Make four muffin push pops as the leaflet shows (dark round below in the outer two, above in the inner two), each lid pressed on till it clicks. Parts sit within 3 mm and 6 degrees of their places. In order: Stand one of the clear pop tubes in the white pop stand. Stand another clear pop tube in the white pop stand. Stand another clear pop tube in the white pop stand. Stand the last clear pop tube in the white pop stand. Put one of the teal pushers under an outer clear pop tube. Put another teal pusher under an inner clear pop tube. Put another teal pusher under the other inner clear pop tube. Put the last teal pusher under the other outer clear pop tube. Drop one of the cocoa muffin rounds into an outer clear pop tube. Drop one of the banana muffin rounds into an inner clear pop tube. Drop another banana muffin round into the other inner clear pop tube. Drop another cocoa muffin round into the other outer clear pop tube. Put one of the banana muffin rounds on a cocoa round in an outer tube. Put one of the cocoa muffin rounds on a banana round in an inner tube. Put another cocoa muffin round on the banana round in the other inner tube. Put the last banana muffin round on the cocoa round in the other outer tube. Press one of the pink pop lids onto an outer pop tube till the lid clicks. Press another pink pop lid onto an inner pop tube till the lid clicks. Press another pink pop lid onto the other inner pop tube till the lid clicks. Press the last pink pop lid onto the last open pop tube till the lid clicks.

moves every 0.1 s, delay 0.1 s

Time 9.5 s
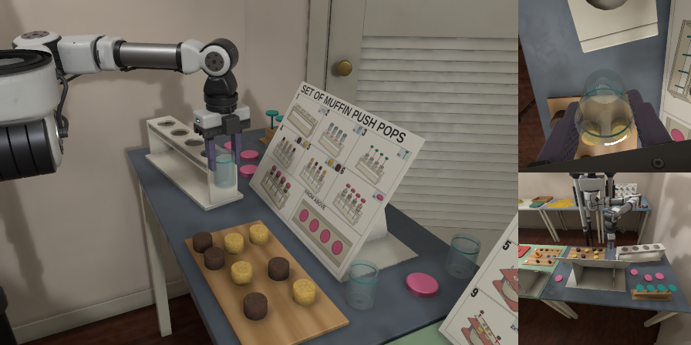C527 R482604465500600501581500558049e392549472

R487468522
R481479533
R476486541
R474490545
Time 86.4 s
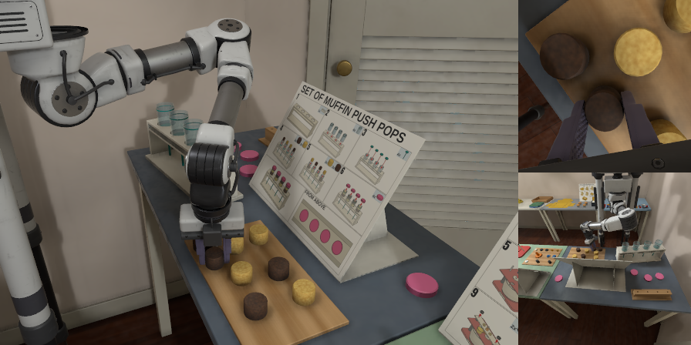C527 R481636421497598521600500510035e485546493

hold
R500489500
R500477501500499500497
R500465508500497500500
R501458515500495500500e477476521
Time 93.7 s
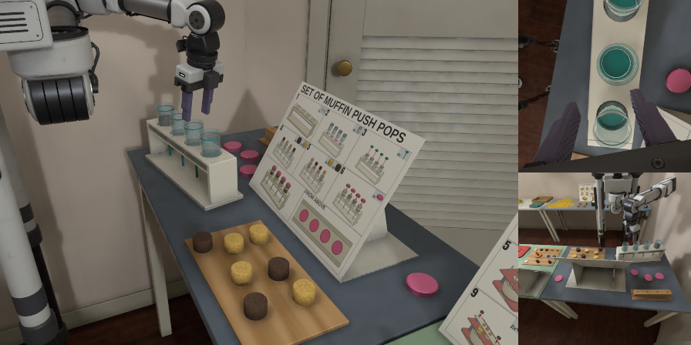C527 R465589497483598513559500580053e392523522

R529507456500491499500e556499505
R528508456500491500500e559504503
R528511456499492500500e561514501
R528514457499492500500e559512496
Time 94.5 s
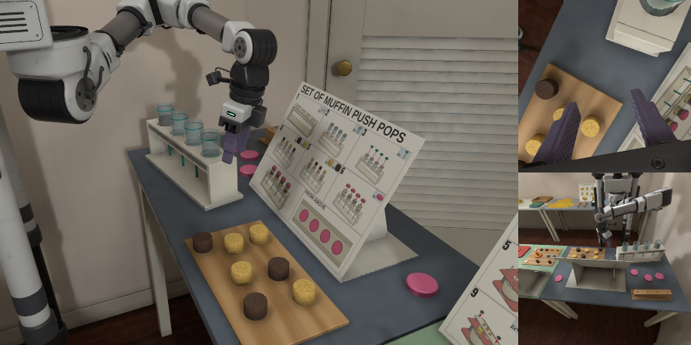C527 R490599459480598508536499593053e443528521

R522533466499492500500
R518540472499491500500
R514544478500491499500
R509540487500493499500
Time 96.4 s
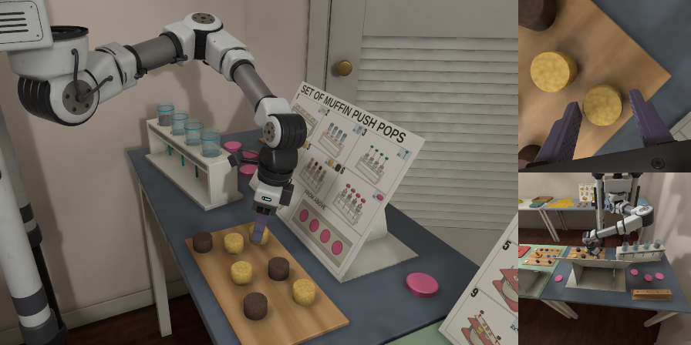C527 R502634441479598504517499599050e469545510

hold
R500500500500500500497
hold
R500500500500500500497
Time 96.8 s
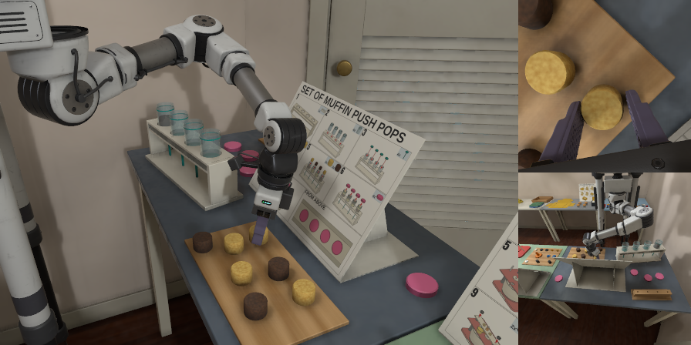C527 R502635441479598504517500599045e469546511

hold
R500500500500500500497
hold
R500500500500500500497
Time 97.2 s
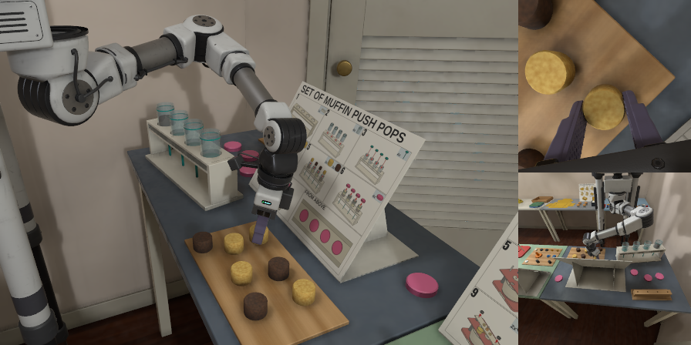C527 R502635441479598504517500599038e469546511

hold
hold
R500500500500500500497
hold
hold
R500500500500500500497
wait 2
R500490500500501500497
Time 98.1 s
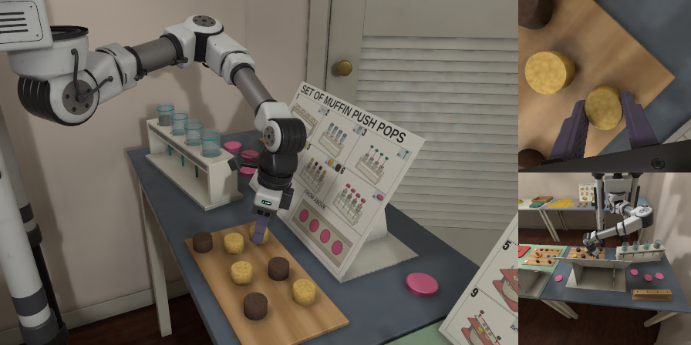C527 R502635441479598504517500599034e469546511

R499477501500502500500
R497463505500505500500e488481506
R494454510500508500500e482477508
R489452518500510500497
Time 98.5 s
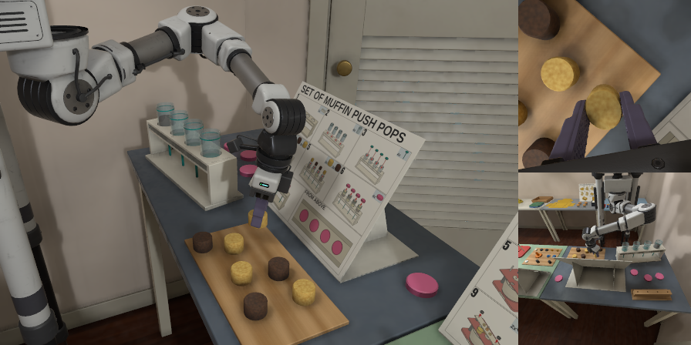C527 R501624443480598504522500598032e466541512

R485455524500510500500
R482459529501510501500
R479463533501509501500
R477468536500509500500
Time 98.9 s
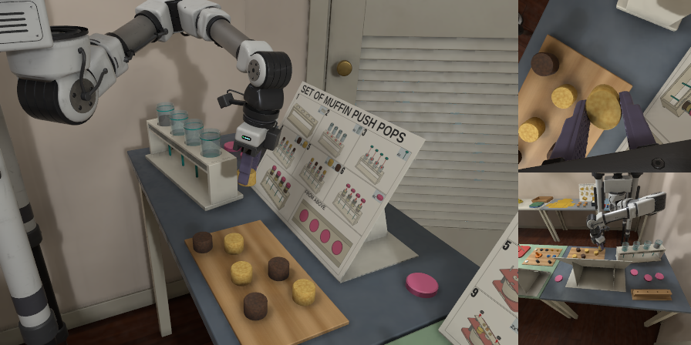C527 R496607452481598507534500594032e453531517

R475472539500510500500
R474475541500510501500
R474478542500510501500
R473482543500509501500
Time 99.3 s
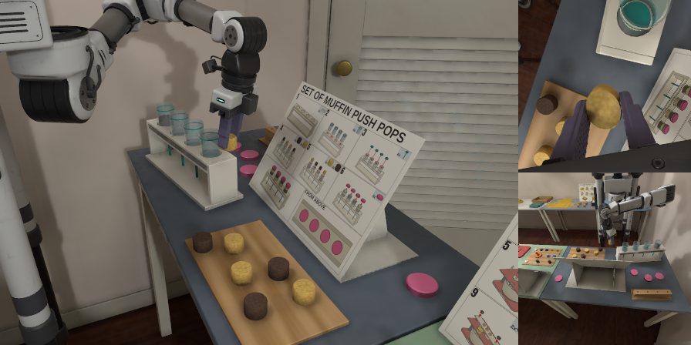C527 R484593470482598510549500587031e430526523

R472484543501509501500
R472486544501510500500
R472489545501510500500
R472492546500509501500e445506494
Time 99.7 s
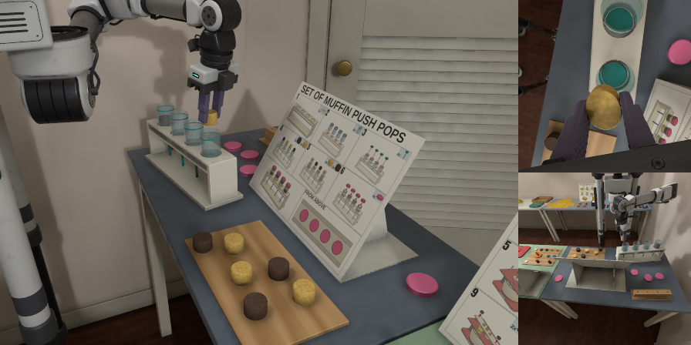C527 R472586489484598513561500579031e405528526

R472494545500509501500e448498487
R471496545501510500500e450504486
R471499545501510500500e453502483
R472504546500510500500e457499480
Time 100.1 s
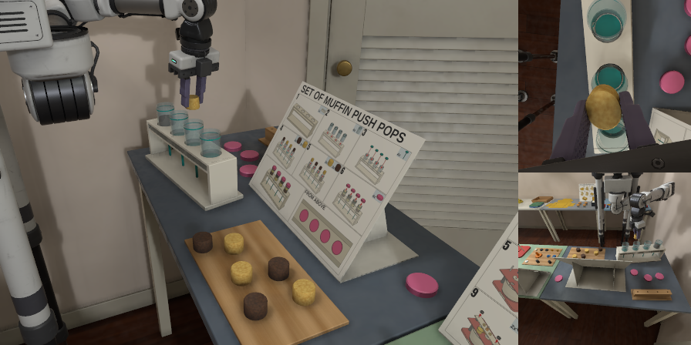C527 R459584508486598515572500569031e382530521

R473509543500509500500e463505482
R479514533501508500500e475515490
R487517522501506500500e486516496
R494513511e493508498
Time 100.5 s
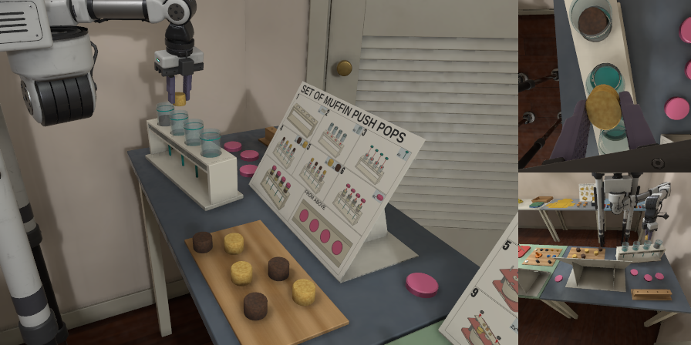C527 R449588524488598517580500560031e366533515

R498505503500501500500
hold
hold
hold
hold
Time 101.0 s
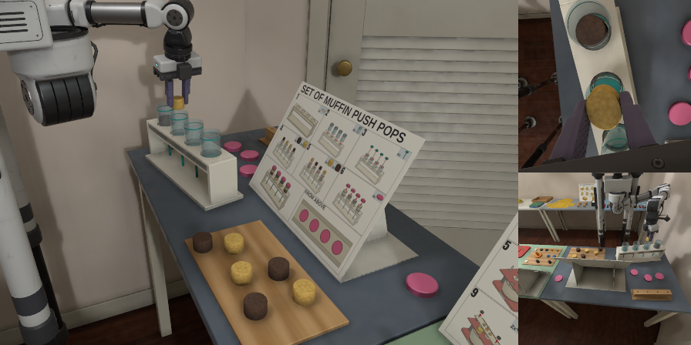C527 R448591526488598517581500558031e364535514

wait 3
R500505500
R500510500
R500512500
R500510500501500500503
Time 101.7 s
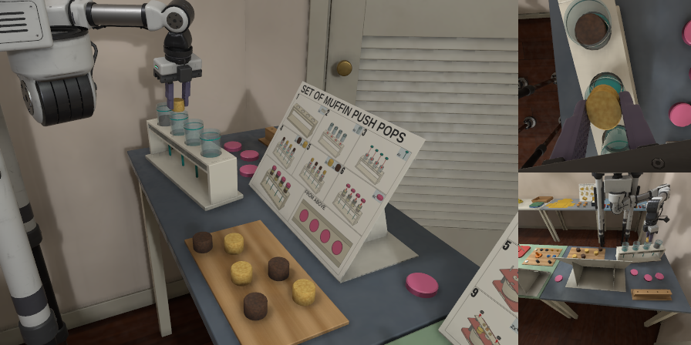C527 R448593526488598517581500559031e364536514

R500506500
hold
hold
R500500500500500500504
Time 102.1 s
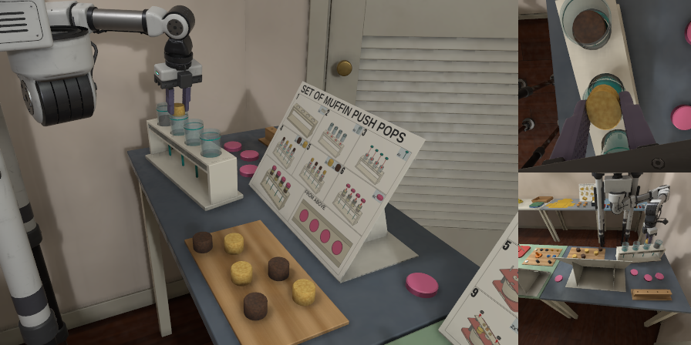C527 R448595526488598518581500559033e364537515

hold
hold
hold
R500500500500500500504
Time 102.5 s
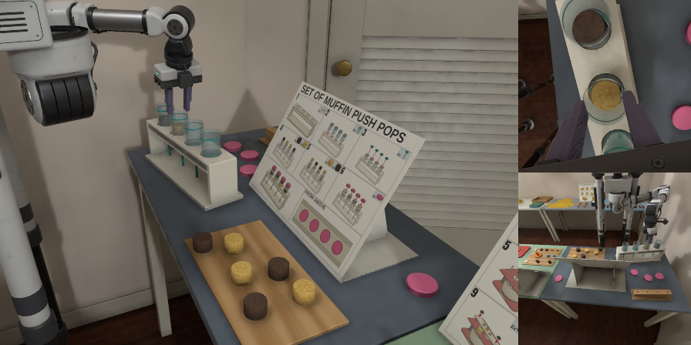C527 R448595526488598518581500559037e364537515

hold
hold
hold
R500500500500500500512
hold
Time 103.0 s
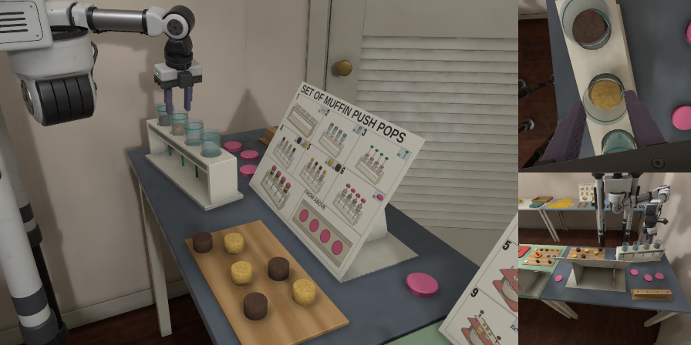C527 R448595526488598518581500559041e364537515

hold
hold
R503489493
R508479484
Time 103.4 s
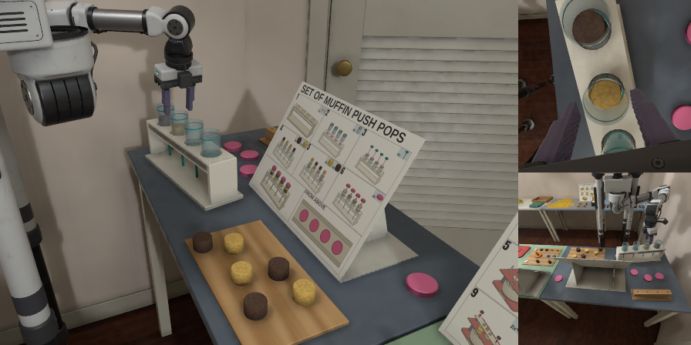C527 R448595526488598517581500559053e364537515

R515480469
R520487458
R523494452
R523500450
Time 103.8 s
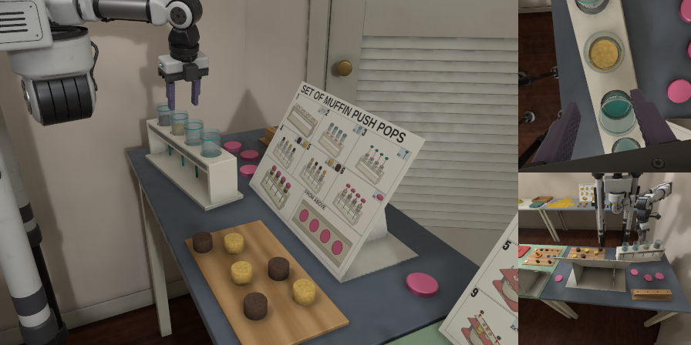C527 R455588511488598518581499559053e371531517

R522504450499500500500
R522507451
R523509450
R522511450e561500511
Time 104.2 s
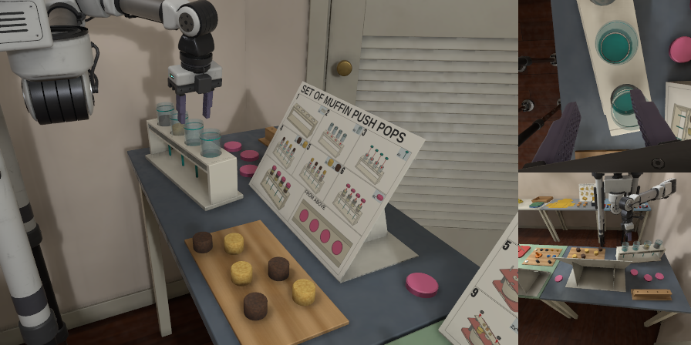C527 R465589490488598518581500559053e390525522

R521513451e564511511
R521516452e567507503
R521517452e567500495
R520518453e569510492
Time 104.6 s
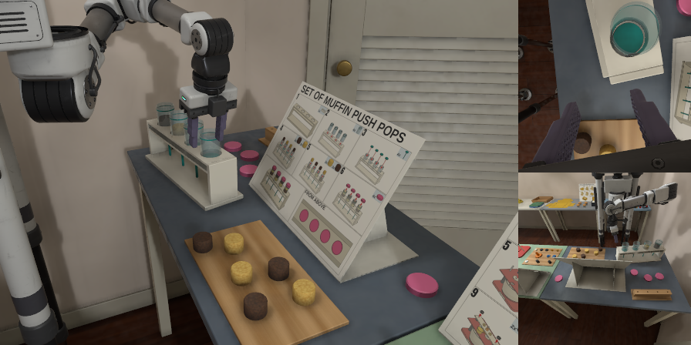C527 R473595472488598518581500559053e417526525

R520521454e569522490
R519524455e566520484
R518528456499501500500
R516531458
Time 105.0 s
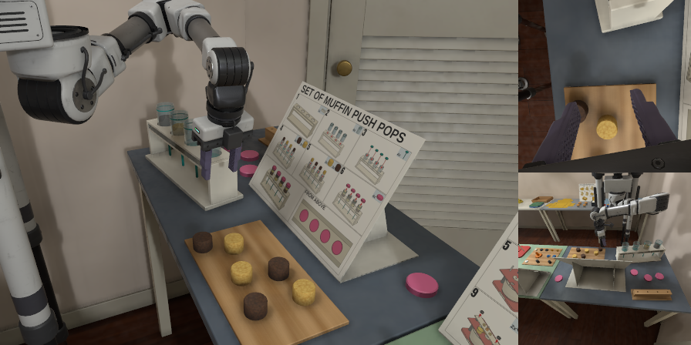C527 R482604452488598518581500559053e447532520

R514536462499500500500
R513539468
R509537479
R505531489
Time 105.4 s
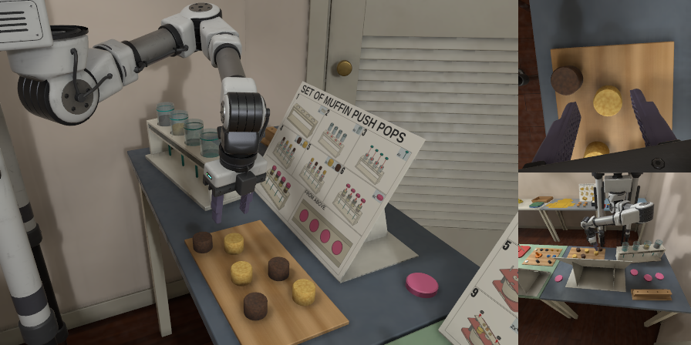C527 R488619435487598518581500558053e469539508

R501518496
R500506499
hold
hold
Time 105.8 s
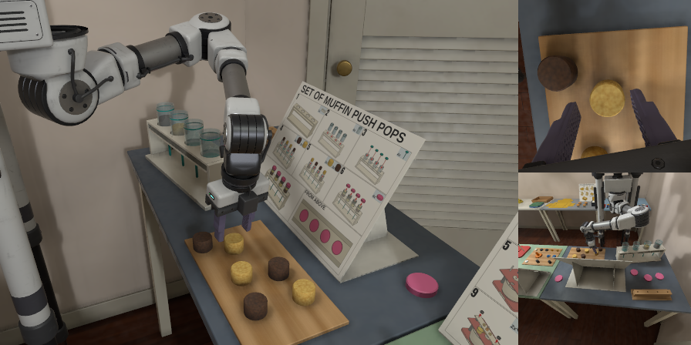C527 R489628432487598517581500558053e474544506

hold
R501509501500500500497
R502517502
R501519501
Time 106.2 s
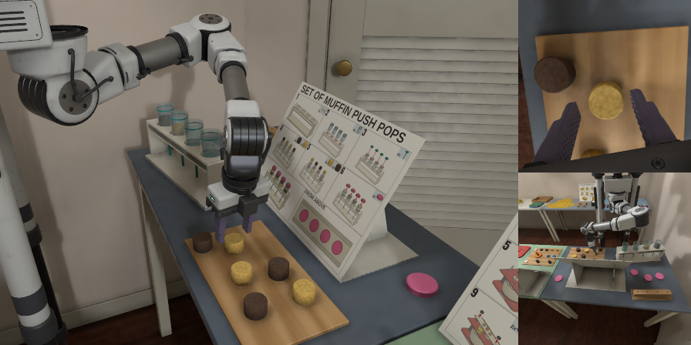C527 R489629433488598517581500558053e474545506

R500516500500500500497
R500509500
R500503500500500500497
hold
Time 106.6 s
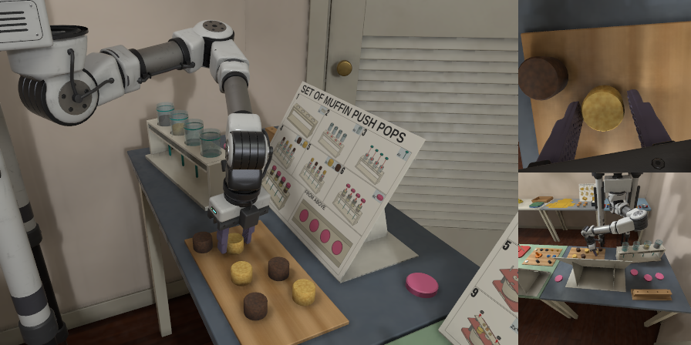C527 R490636433487598517581500558045e475548505

R500500500500500500497
hold
R500499500500500500497
hold
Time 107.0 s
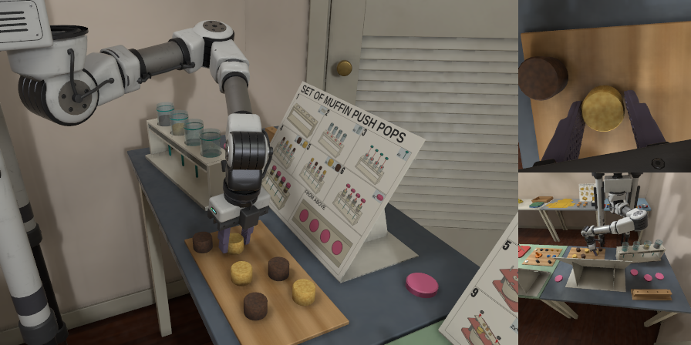C527 R490636433487598517581500558039e475548505

R500500500500500500497
hold
hold
R500500500500500500497
hold
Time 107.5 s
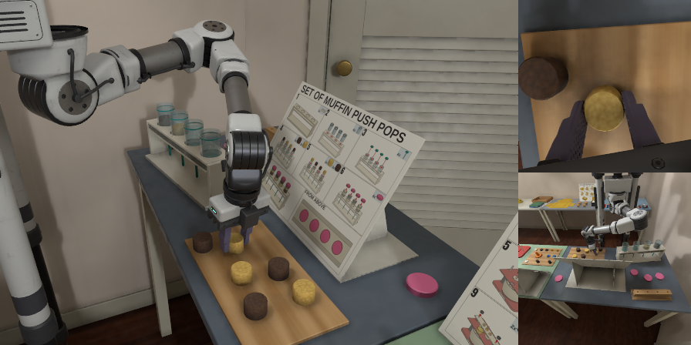C527 R490635433487598517581500558036e475548505

hold
R500500500500500500497
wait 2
R500489500
R499476502500500500497
R497462509
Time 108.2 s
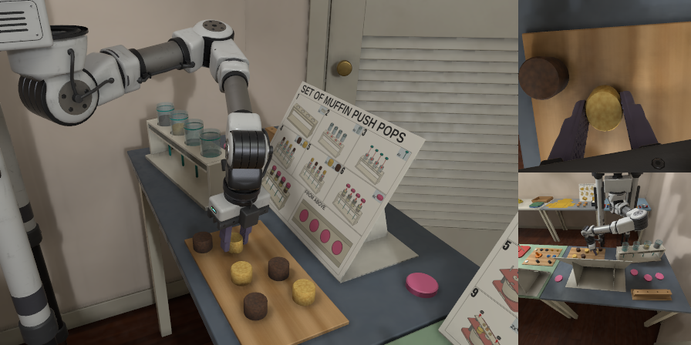C527 R490634433487598517581500558034e475547505

R493455517e473475518
R490454526e463475522
R488458532e456476524
R486462537500500500497e449479524
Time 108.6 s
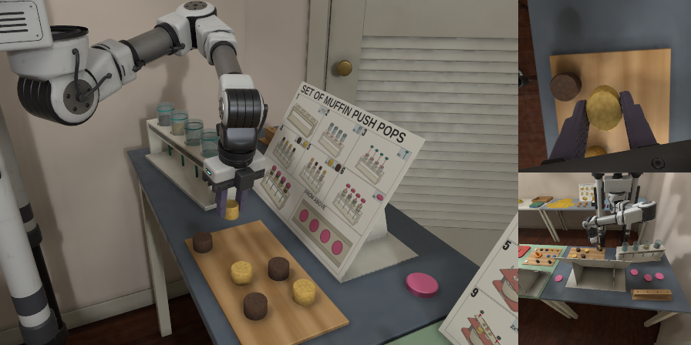C527 R487616440488598517581500558032e464537512

R485465540e444484523
R483468543e440490521
R483470545
R482473546
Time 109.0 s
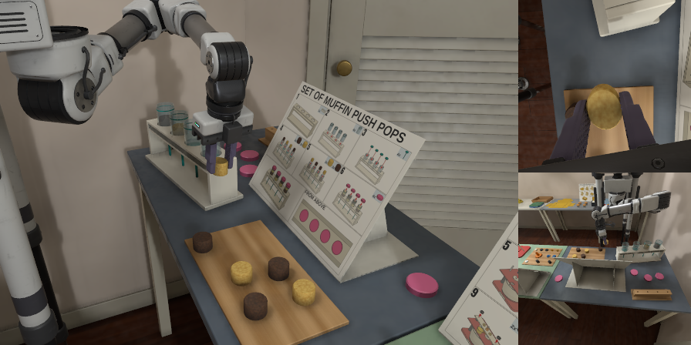C527 R481600456488598517581500558031e440530522

R482476547
R482479548501500500500
R482481549
R481484550e441500495
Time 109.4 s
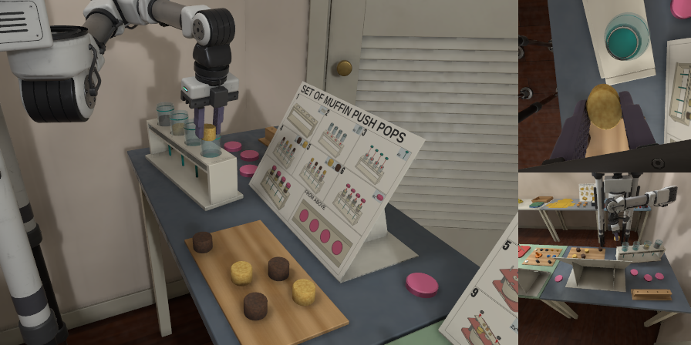C527 R474591474488598516581500558031e412530527

R481489550e444493489
R481495550e450500489
R482502548e459512492
R487513536e474514495
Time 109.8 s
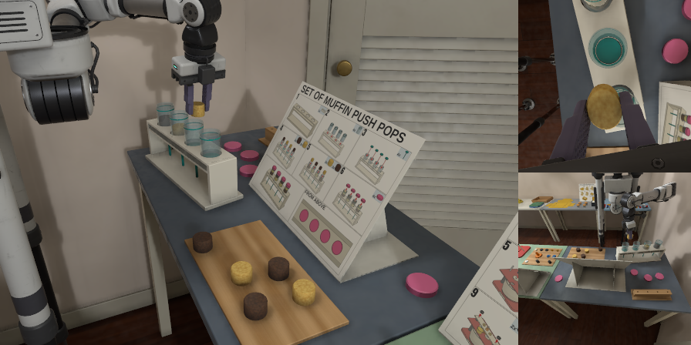C527 R464585498488598517581500558031e388530523

R492519522e484503495
R497514509
R499505503
hold
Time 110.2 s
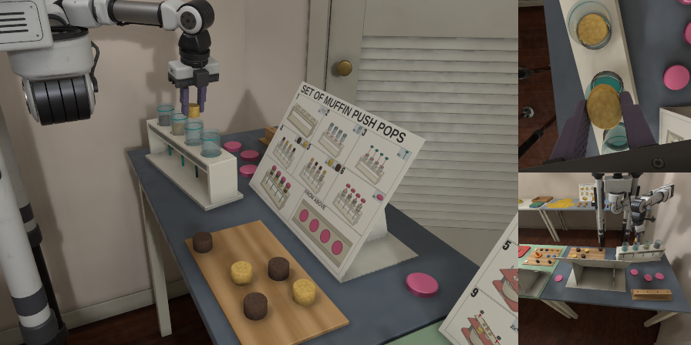C527 R460590508488598517581500558031e380533521

hold
R500505500
R500509500
R500511500
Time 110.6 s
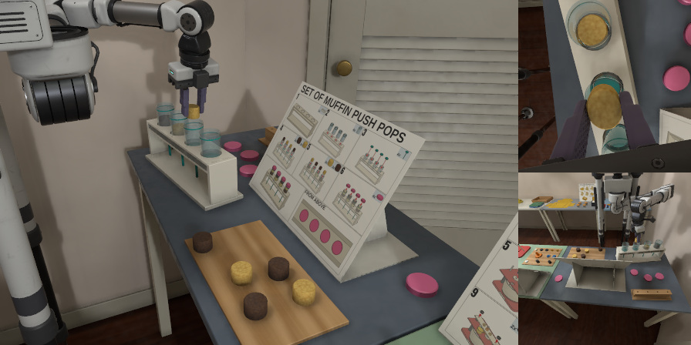C527 R460591509488598517581500558031e380534522

R500511499500500500503
R500507500
R500502500
hold
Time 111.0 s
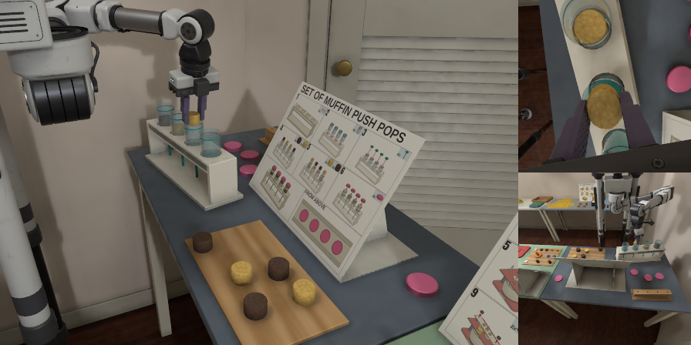C527 R460596509488598517581500558031e380536522

R500500500500500500506
R500500500
hold
hold
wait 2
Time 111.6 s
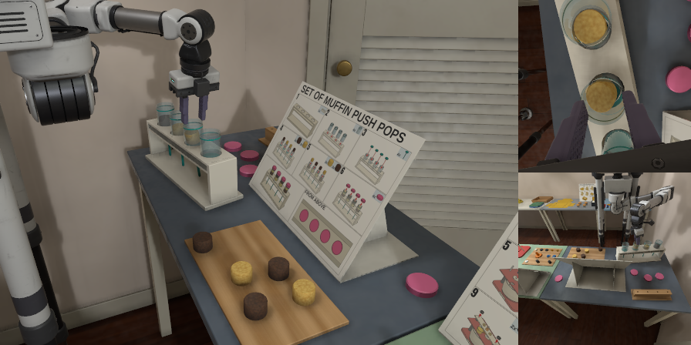C527 R460596509488598517581500558037e380536522

hold
hold
R500500500500500500504
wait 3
R500500500500500500516
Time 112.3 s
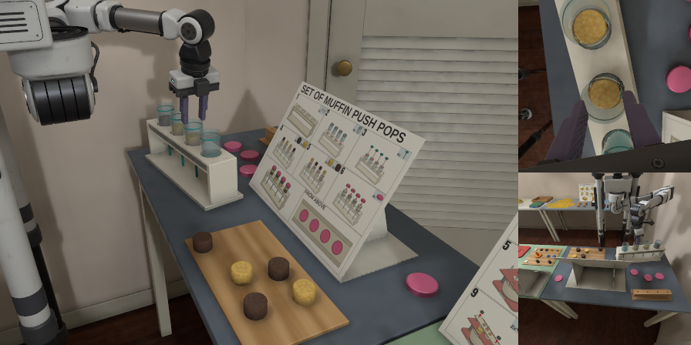C527 R460596509488598517581500558037e380536522

hold
hold
hold
R504491493
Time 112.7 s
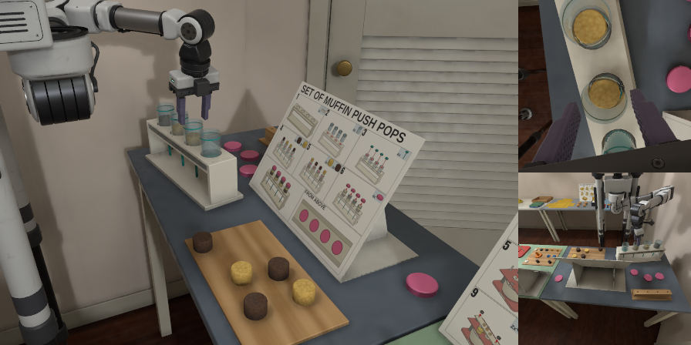C527 R460596509488598517581500558053e380536522

R509482483
R516485469
R522494458
R525501453
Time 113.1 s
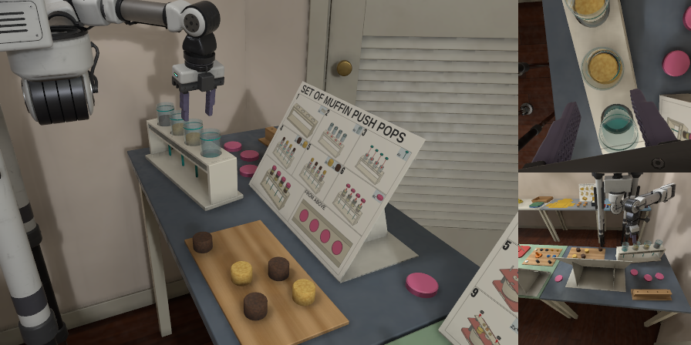C527 R465590499488598517581500558053e387531523

R525506451
R525510451
R526511453
R525513453e563499495
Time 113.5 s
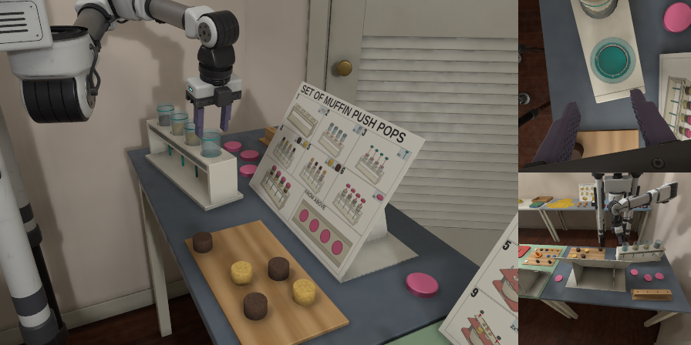C527 R476593478488598518581500558053e411526525

R524514453e567516494
R525516453e567520490
R525517454
R524518454
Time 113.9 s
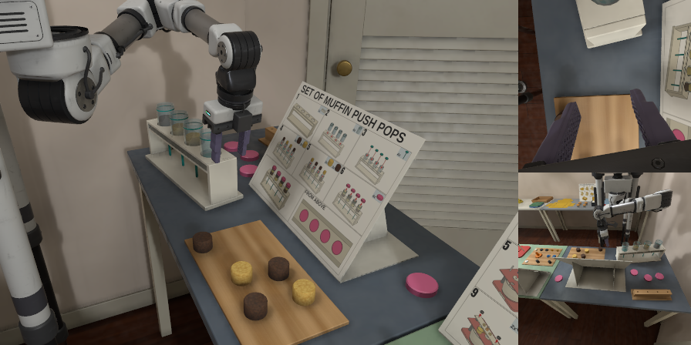C527 R487600458488598518581500558053e440530522

R524519454
R524520455
R524521456
R523522456499500500500
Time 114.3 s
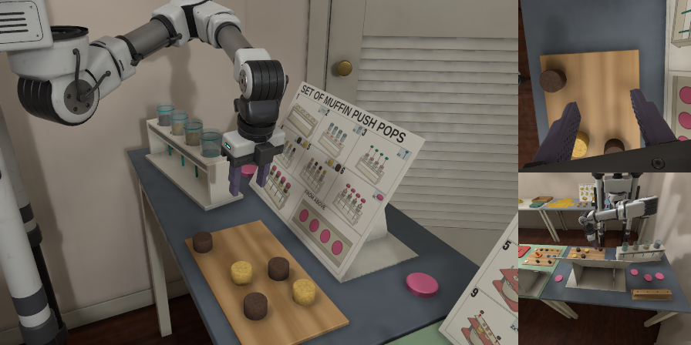C527 R498608439488598518581500558053e465533510

R523524456
R523527458
R521529461
R516529470
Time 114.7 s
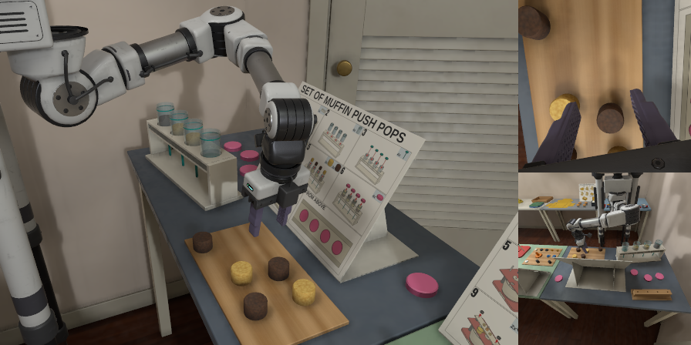C527 R508619420487598518581500558053e483540494

R511526480
R505515491
hold
R500500500
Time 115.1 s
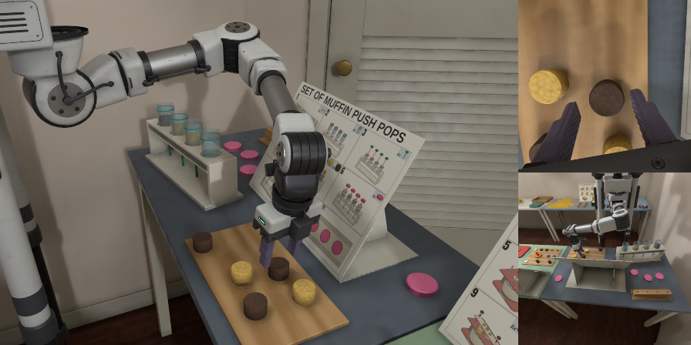C527 R512628413487598517581500558053e491546485

hold
R500502500500500500497
R500508501
R501516502
